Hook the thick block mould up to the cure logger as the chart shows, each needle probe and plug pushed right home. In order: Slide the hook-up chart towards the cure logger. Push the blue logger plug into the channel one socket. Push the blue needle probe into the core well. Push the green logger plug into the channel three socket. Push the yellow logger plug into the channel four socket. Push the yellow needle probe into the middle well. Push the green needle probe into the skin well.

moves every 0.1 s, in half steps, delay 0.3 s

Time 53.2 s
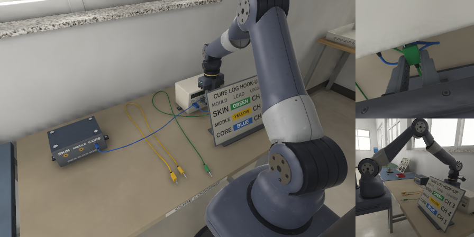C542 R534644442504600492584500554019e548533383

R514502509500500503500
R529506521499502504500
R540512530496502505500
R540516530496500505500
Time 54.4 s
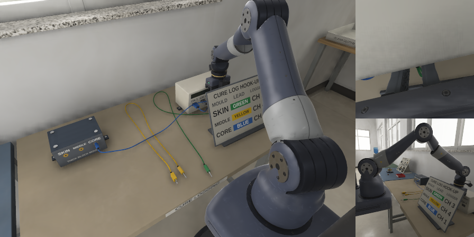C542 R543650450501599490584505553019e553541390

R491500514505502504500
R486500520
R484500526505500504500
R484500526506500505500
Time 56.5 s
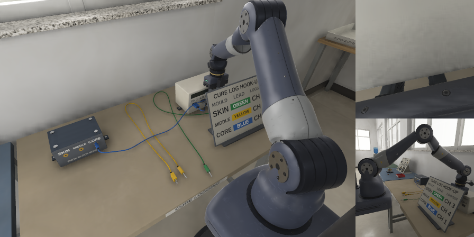C542 R540649453499600492584505553030e552541390

R444462413483448483500
R437470406487438484500
R440480405493434487500
R446490410496432492500
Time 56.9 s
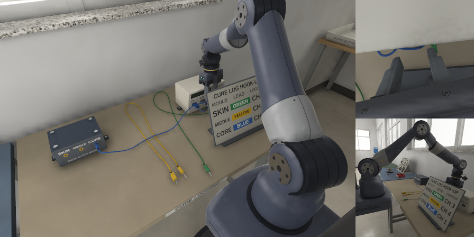C542 R535641445508599485575504566039e548536385

R451496414498430496500
R459500420500432497500
R465502423500432500500
R468504425499430504500
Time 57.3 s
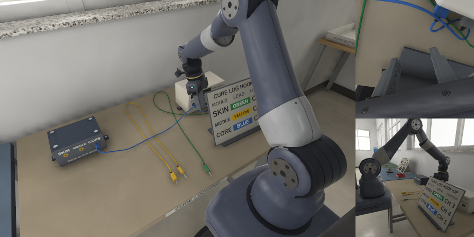C542 R521637422526596489529503596046e536527373

R471504428499430507500
R473506432499434507500
R474508430497432507500
R477510433495434509500
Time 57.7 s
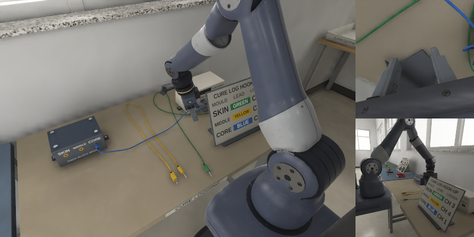C542 R513637408528596502483503598046e531519360

R477512433492434509500
R477514430491432508500
R477516430491432508500
R477518430489432507500
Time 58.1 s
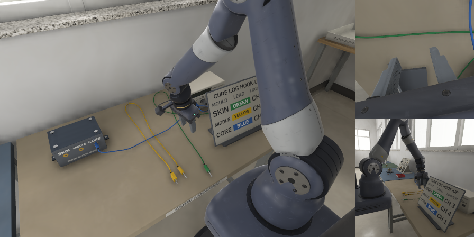C542 R507639393519597513436502577046e531514350

R475522429488432506500
R475522429488432506500
R477522430487434503500
R478524426486432501500
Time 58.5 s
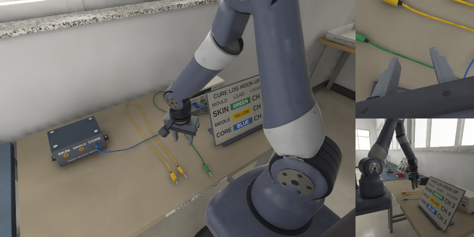C542 R501644375506599512404502528046e530511344

R477522430487434500500
R481516438490442500500
R488510452491456498500
R496506473496474499500
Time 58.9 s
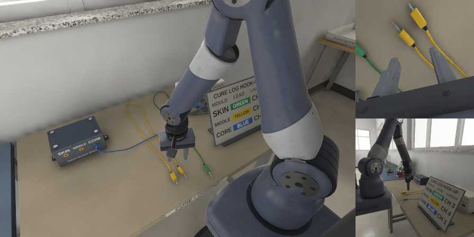C542 R496649360500600505402501478046e525513340

R499502492497492500500
hold
hold
hold
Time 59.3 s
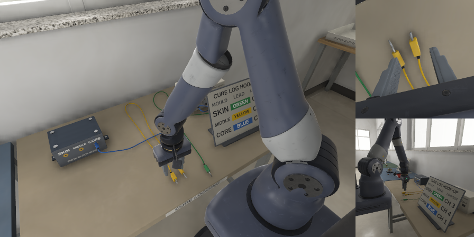C542 R493651351500600501412501452046e521514337

hold
R502498501
hold
hold
R502500501
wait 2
R503516497500500500478
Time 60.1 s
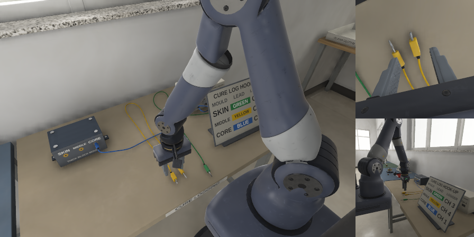C542 R493651351500600500412500453046e521514337

R502532494
R504536495
R501530498502500501466
R503516500
R503504500
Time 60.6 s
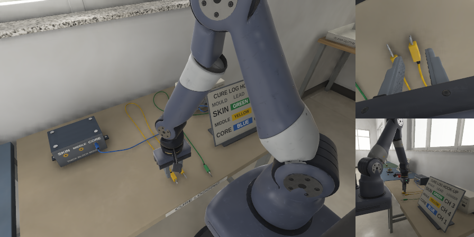C542 R493656351501600500412500453029e518516339

R503500500
R501500498500500497500
R503500500507498485500
R504498501517498470500
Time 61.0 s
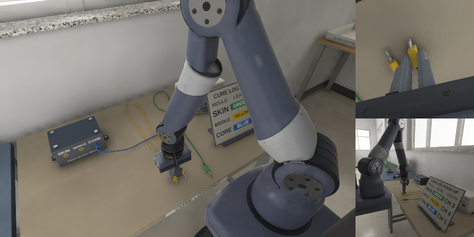C542 R493659351500600500412500453011e514519340

R504498501524500458500
R503498503526500452500
R505498504529500449500
R505500504527500450500
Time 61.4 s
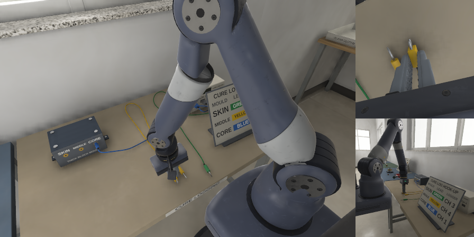C542 R493659351512599506413513452011e511520337

R503500503525500456500
R502498501519500467510
R503498500509500482505
hold
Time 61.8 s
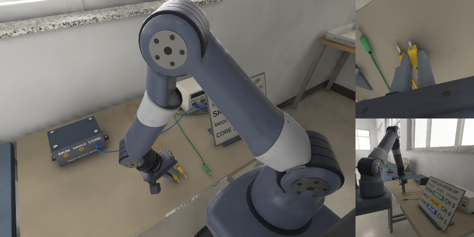C542 R494658351550582527428557461011e498530330

hold
R502500501499500502500
R498500499493500515500
R495500496485500529500
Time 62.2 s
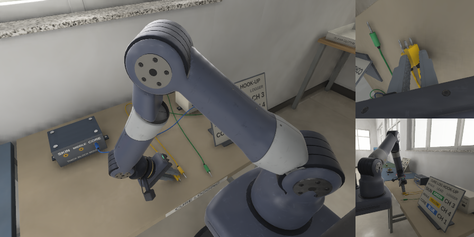C542 R494658351559574532435567465016e492537327

R492500494477500541500
R489500494474500548500
R491502492472500554500
R492506494470500553500
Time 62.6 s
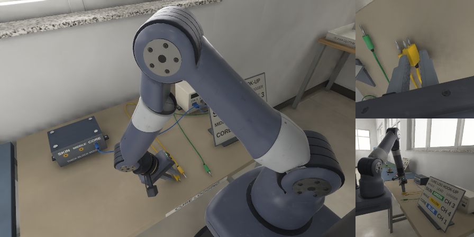C542 R493658351548584526426555460017e496533328

R492512494472500547500
R497514497480500538500
R500508503490500522500
R505498509500500510524
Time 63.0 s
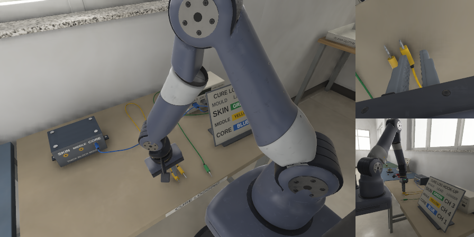C542 R491657350513599507413515453018e509521334

R505492517507500508500
R505488517509500508500
R504490511508500506500
hold
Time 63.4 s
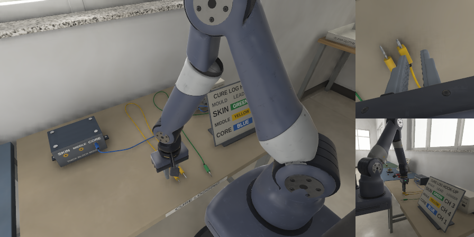C542 R491656350500600503412501452020e515518337

hold
hold
R517502495492492494484
R528508491485482490500
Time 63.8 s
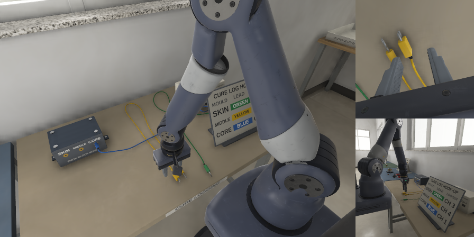C542 R491655353495600508412500452040e517516337

R521516494488486493500
R510522498495494496475
R503516500
hold
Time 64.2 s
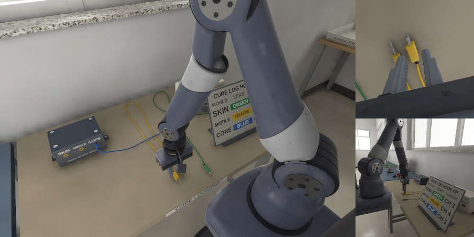C542 R494656352500600501416500445024e517516339

hold
R500502500501500498500
R503500500509500486500
R504500501520500472500
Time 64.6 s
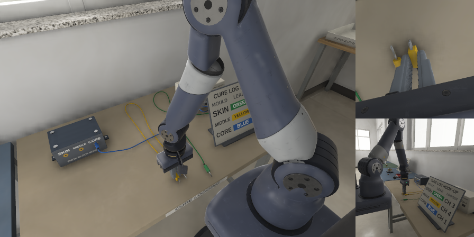C542 R495658351501600500417501444011e515519341

R504500501527500460500
R505500504532500454500
R505500504533500452500
R505500504533498452500
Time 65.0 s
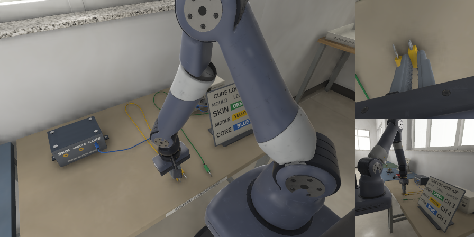C542 R495658351515598510418518445011e512520337

R503500503527498460500
R503498503522500469510
R502498501514500483505
R503500500
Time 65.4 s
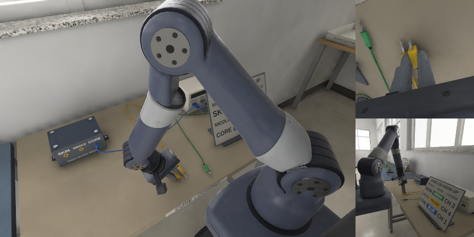C542 R495658352547582531432557454011e499529329

R503500500
R501500498497500503500
R497500497490500512500
R495500496481500526500
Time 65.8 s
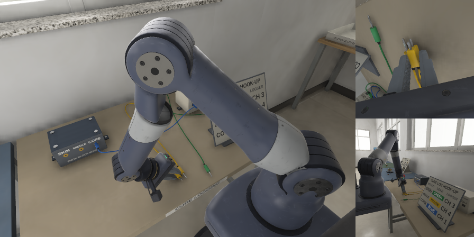C542 R496658352556574538439567459016e492536326

R494500495474500538500
R492498494469500547500
R493500492465502549500
R493502492465502549500
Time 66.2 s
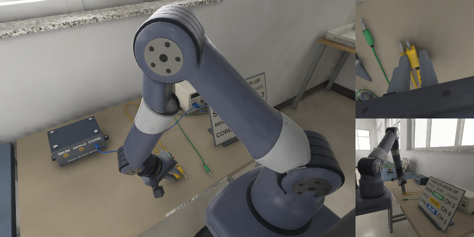C542 R495658351548581532433558454016e496532327

R494502495470500543500
R496500499480500535500
R499490504491500521500
R502480510502500510524
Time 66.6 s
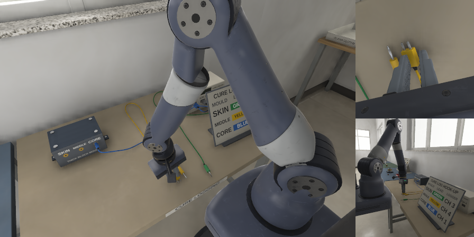C542 R493659350516598510419519445016e509521335

R504478514508500506500
R505482517509500508500
R503490513508500506500
hold
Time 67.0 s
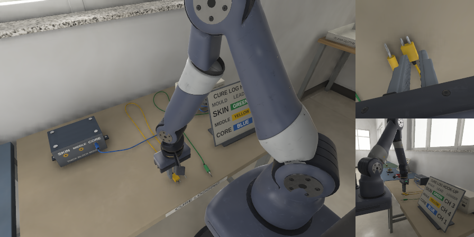C542 R493656351498600503417500444016e516518339

hold
hold
hold
hold
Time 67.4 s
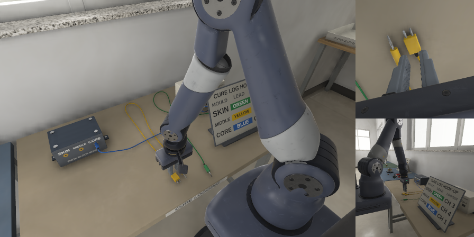C542 R493655353495600507417500444022e518516338

hold
R501514498500494500490
R501528498500490500500
R503532500
R503528500500498500500
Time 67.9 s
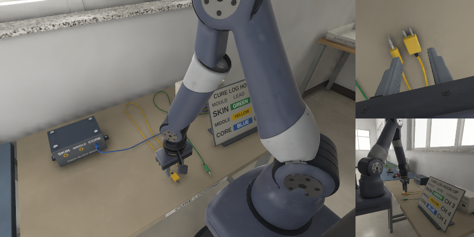C542 R493655353495600507417500444040e518516338

R503516500
hold
hold
R500500500500500500470
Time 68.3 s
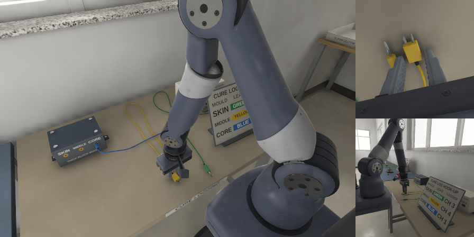C542 R493661353495600507420500441030e513520341

R500500500
hold
R503498500
hold
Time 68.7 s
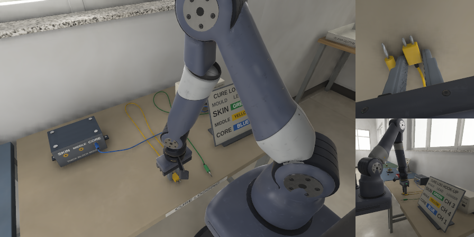C542 R493662353495600507420500440025e512521341

hold
R507478516502512501500
R512454536505528504500
R516436559509544505500
R517432578512556504500
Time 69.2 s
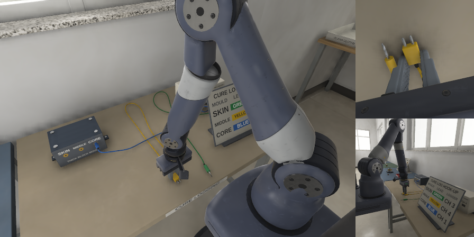C542 R493661353495600507419501441019e512521341

R518440592515564504500
R519454598516566503500
R517466596516568500500
R517476593517566498500
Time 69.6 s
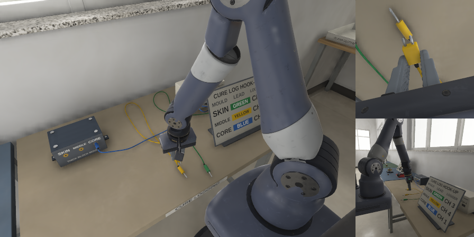C542 R496648367495599515404500473019e524513340

R518484592517566495500
R521490589515566494500
R523494583512566494500
R527498578511566493500
